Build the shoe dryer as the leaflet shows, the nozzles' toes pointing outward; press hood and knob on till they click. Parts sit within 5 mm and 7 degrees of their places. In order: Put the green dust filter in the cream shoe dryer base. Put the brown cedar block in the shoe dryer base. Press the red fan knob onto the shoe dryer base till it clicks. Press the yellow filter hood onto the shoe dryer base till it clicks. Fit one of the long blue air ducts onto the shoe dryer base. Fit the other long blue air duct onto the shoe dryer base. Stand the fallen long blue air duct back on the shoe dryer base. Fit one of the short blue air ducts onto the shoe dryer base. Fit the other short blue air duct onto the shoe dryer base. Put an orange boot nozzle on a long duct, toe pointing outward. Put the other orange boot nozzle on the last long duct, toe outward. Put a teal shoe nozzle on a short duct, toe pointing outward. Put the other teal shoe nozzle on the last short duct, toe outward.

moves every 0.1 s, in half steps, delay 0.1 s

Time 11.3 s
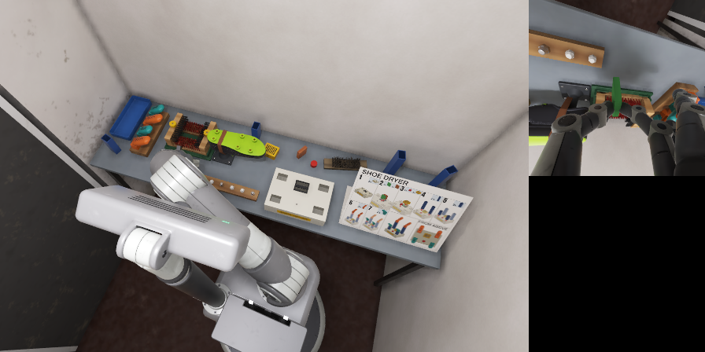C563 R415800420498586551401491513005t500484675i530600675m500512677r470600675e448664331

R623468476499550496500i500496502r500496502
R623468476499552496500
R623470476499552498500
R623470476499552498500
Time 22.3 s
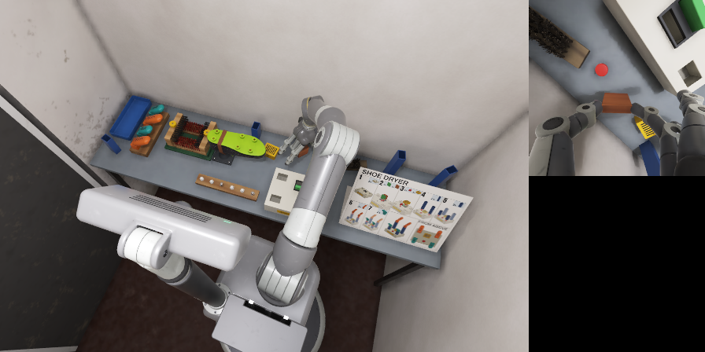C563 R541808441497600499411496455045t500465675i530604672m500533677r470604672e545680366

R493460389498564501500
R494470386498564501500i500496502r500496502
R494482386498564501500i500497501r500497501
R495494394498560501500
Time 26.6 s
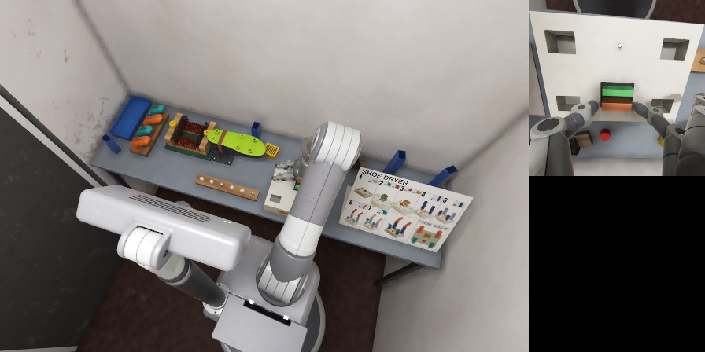C563 R539812403496600500404496529061t500457675i530622659m500541678r470622659e539659352

R528468554508530499500r500504496
R543492587511546496500i500501499r500503497
R552516607515556493500r500503497
R550540608516558491500r500504496
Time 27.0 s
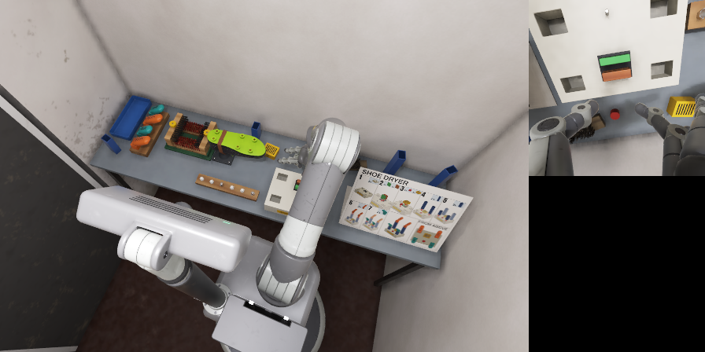C563 R546807417499600508415495553061t500457675i530624657m500541678r470622660e538658351

R547564596513552489500
R535578573510538491500
R520574540506520494500r500503497
R507554515
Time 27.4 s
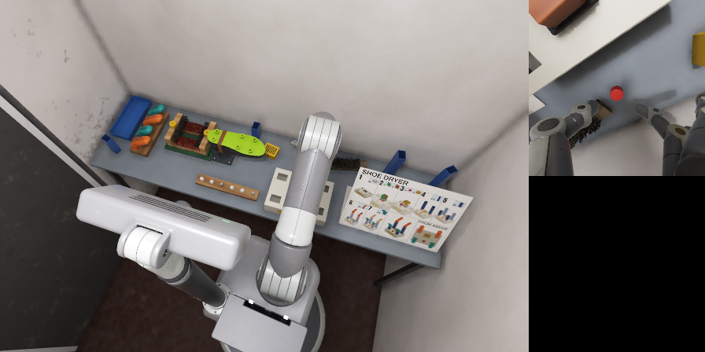C563 R555821435509599513438495578061t500457675i530624657m500541678r470622660e533673366

R503526501r500503497
hold
R499500498502500499500
Rr500503497
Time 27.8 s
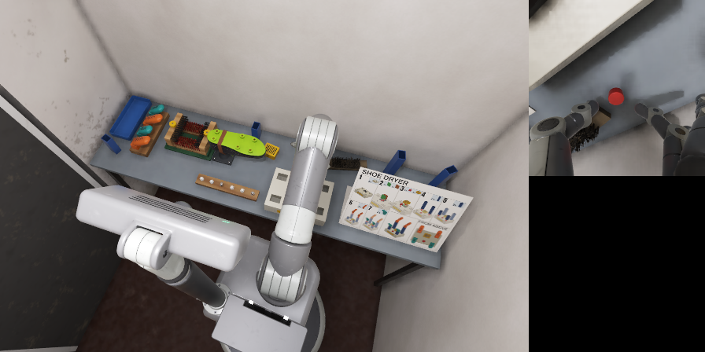C563 R556826436510598515439495579061t500457675i530624657m500541678r470621660e532678370

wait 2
Rr500503497
hold
Rr500503497
Rr500503497
Rr500506494
hold
R500506500t500504501m500496501
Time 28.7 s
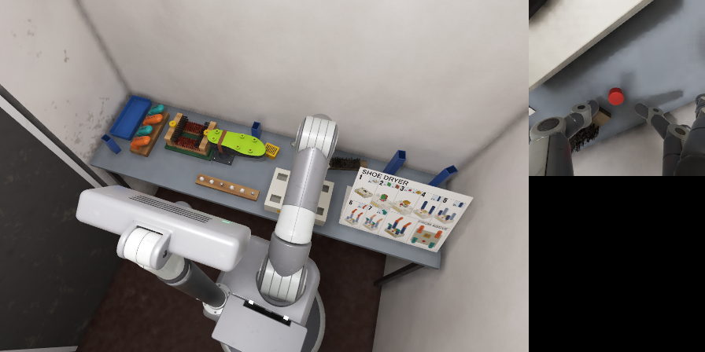C563 R556826436510598515439494579061t500457675i530624657m500541678r470618663e532678370

R499518498
R499526498t500505500m500495500
R500528500m500496499r500506495
R500522500t500509498i500497503m500486497r500503497
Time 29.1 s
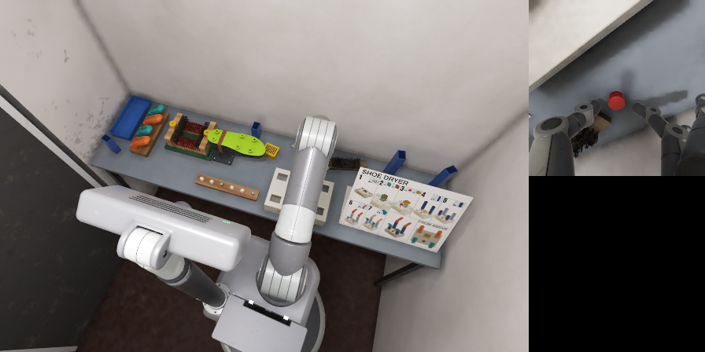C563 R555830436510598515439494579053t500461676i530624657m500537678r470619662e532680371

R500510500t500502500i500500501m500496500r500505496
Ri500501500m500502501r500503497
R499500498
hold
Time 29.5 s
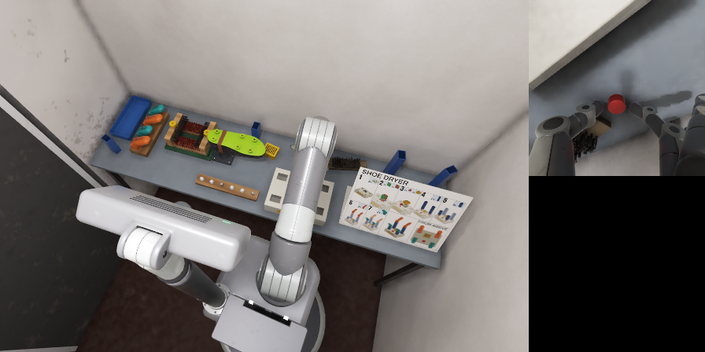C563 R555832436510598515439494579045t500464676i530625657m500533678r470624658e532682373

Rt500507500m500492500
Rt500512500m500488500
Rt500512500m500488500
Rt500502500m500496499
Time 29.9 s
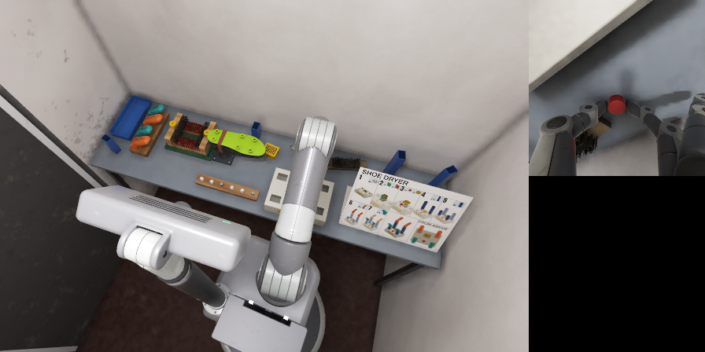C563 R555832436510598515439494579031t500471676i530623659m500526678r470625657e532682373

Rt500510497i500499500m500483494r500496504
Rt500520492i500496503m500467485r500493506
Rt500529487i500493506m500458478r500493506
Ri500494505r500492506
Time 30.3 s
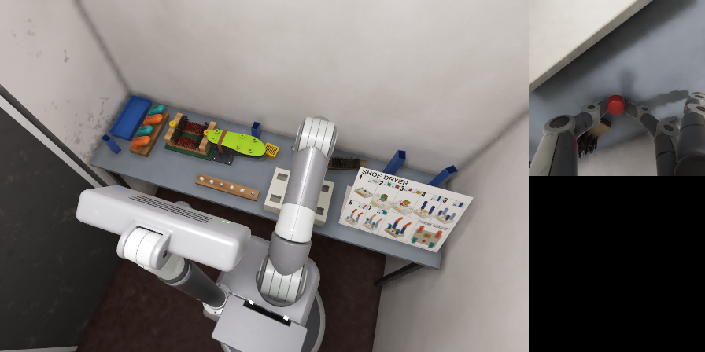C563 R555832436510598515439494579025t500473675i530617664m500522677r470620661e532682373

R500488500t500530487i500495504m500459478r500492506
R499462498500502500500i500495503m500458478r500492506
R495432491500510500500t500529488i500496503r500492505
R491406478500526500500r500492505
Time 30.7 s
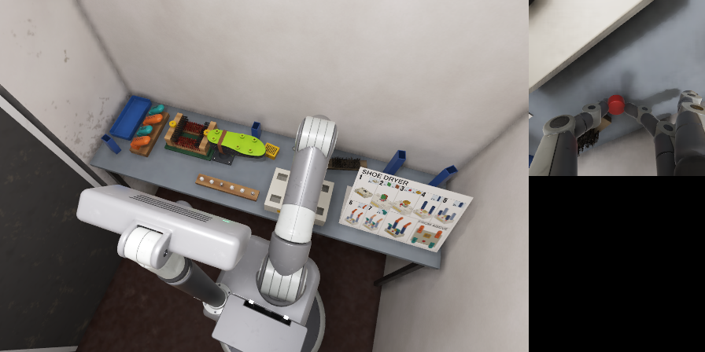C563 R555827436511598515440494580024t500474675i530608670m500522677r470611668e532680371

R484404463500544500500r500493504
R477420451498558501500i500501499r500493504
R473444444498568501500
R474464441498572501500r500495502
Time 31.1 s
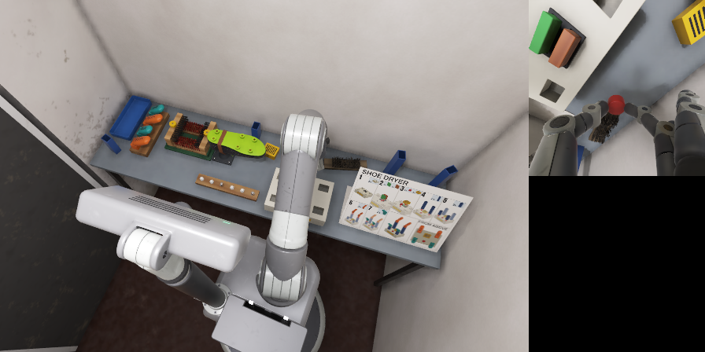C563 R551808427515598511472493596024t500474675i530607671m500522677r470602673e521664362

R474476441497572499500
R474484441497572499500r500497501
R474486441498572501500r500496501
R474488441498572501500
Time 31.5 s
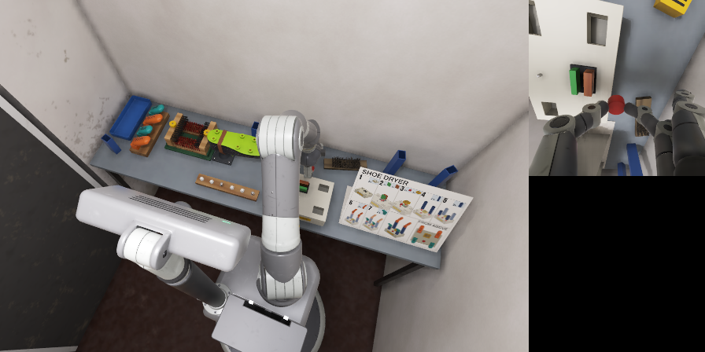C563 R546803414518598502526493596024t500474675i530603673m500522677r470597675e507658358

R476488440497572499500
R474488441497570499500e453492484
R474488441498570501500e459492484
R476490440498570501500
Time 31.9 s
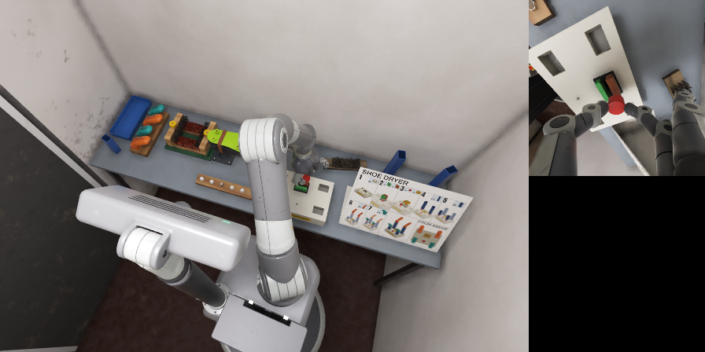C563 R540800400516598492573494568024t500474675i530603673m500522677r470594676e497655354

R478494440498570501500
R475500439498572501500
R477512442498568501500
R478532446498562501500
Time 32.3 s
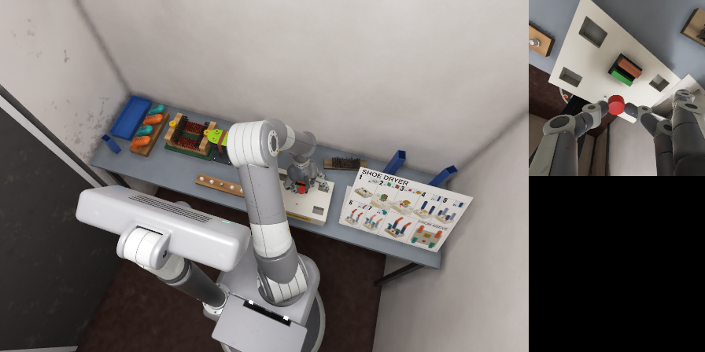C563 R534799387509598484598494520024t500474675i530603673m500522677r470594676e491653350

R484546457500550500500
R492552475500528500500
R497544491500510500500
R499524498
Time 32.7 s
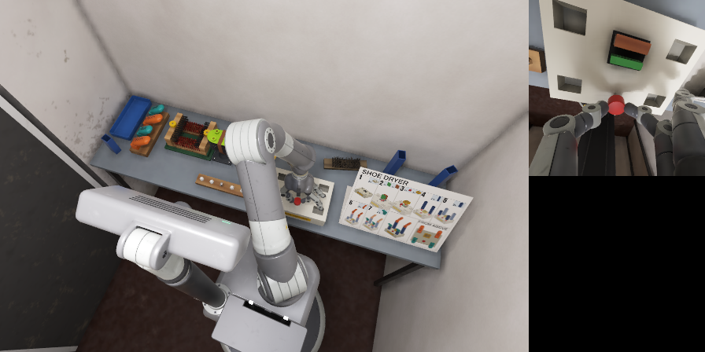C563 R531809379504598482599494489024t500474675i530603673m500522677r470594676e489657354

R500504500
hold
hold
hold
